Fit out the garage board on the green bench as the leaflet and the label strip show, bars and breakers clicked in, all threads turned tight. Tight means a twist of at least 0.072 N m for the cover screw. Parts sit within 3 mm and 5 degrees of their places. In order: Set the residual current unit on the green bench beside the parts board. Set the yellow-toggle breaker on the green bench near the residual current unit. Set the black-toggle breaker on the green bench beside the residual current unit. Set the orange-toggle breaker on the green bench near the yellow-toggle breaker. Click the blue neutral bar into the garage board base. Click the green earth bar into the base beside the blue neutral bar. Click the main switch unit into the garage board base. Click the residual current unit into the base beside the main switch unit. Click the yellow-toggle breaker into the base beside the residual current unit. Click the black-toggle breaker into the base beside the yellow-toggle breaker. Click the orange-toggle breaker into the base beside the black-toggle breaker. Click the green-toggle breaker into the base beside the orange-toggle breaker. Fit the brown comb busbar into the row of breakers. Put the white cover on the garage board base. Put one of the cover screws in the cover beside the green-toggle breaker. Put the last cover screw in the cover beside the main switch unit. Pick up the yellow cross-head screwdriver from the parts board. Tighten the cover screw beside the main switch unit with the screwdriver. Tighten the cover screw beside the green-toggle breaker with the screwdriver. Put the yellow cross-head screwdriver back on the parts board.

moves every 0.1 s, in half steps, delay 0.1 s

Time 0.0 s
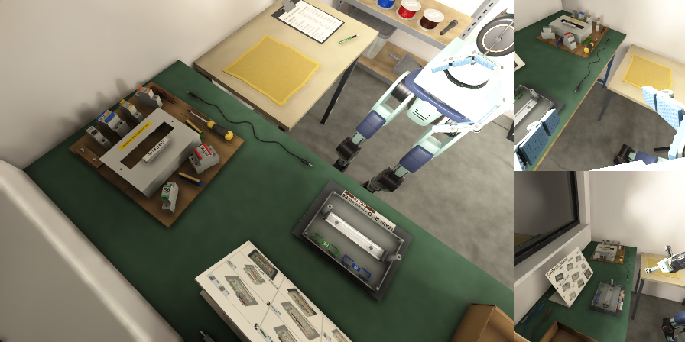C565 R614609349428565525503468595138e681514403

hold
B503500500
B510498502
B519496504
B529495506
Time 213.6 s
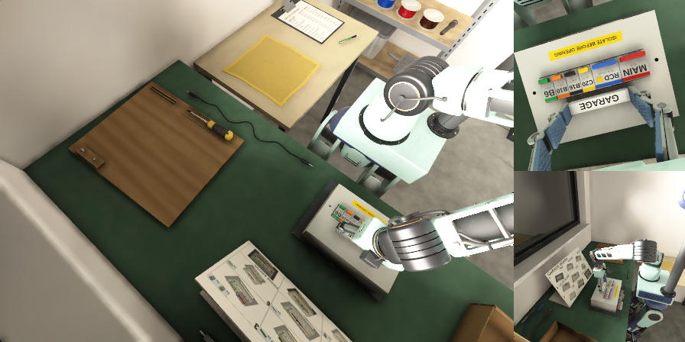C565 R578662273512598515578500437099e643555290

hold
hold
hold
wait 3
R500476500
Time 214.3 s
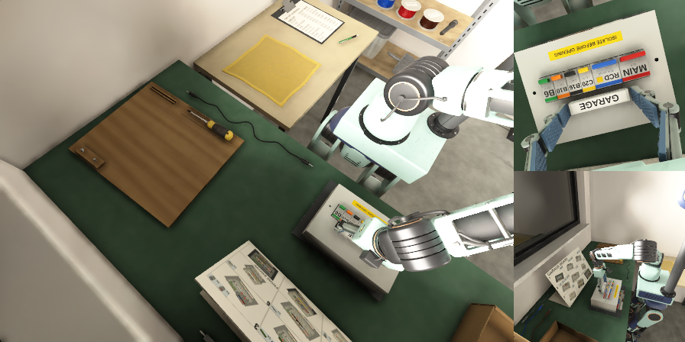C565 R578663273512598515578500437108e643555290

R496452500499500502500e506480520
R479434503494502506500e506472528
R456432506488504511500e501468529
R425448510479508518500e491468525
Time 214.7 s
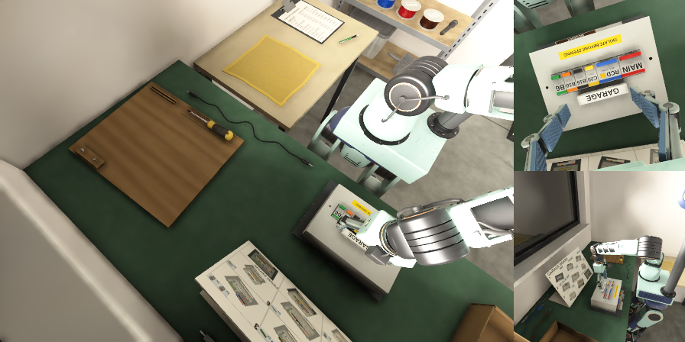C565 R573650274508599510577500436108e644549296

R397468514472510525500e483472515
R383476514469512528500e473472509
R378476514469512528460e461470506
R378476518474512526460e451472500
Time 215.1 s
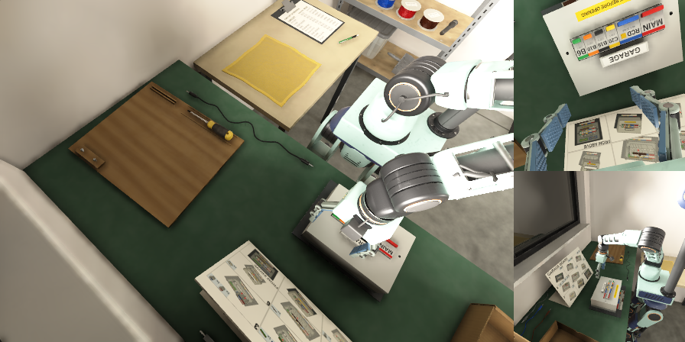C565 R553644276492599491572499431108e640544298

R379476521480512525460e442474495
R377476523485514521460e433478491
R377476523487514518460e425484488
R379474524489512517460e421490486
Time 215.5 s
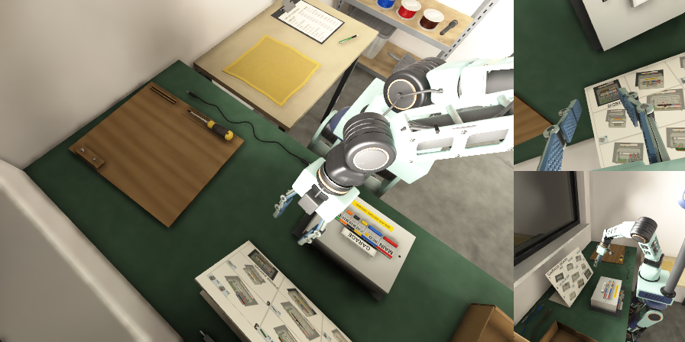C565 R526639281475594478565500424063e627538297

R382476527493512515466e420494485
R379478531494514513500e415500485
R380478534496514510500e415508485
R382478535499514509500e413516484
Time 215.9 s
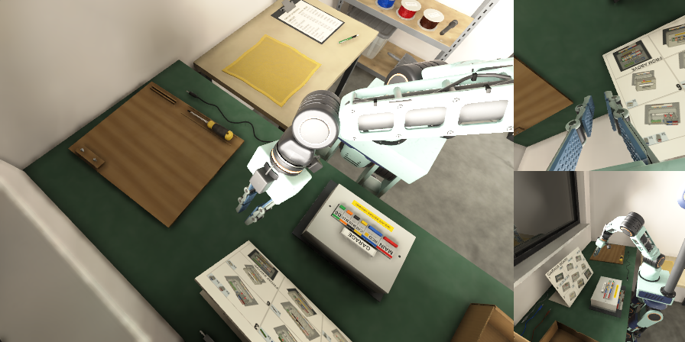C565 R497633288464590477557501418022e603538293

R383480536499512509500e413520484
R384484538499512509500e411524487
R382486542500514507500
R383488545500514507500
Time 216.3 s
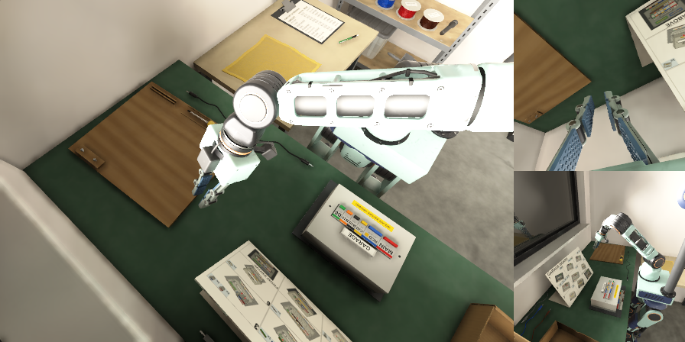C565 R472629297458588480549504413022e584543291

R386490547500514507500e411534503
R387494549499514509500e411540506
R388498548499512509500e412540513
R387500552499512509500e409540521
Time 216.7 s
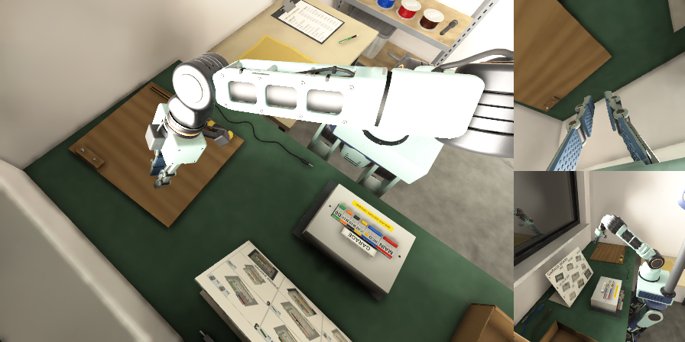C565 R447628307452586485539506408022e564551293

R388506555499512509500e410544527
R391512557499512509500e415546534
R393518558499514509500e416550540
R395526559496512510500e422552546
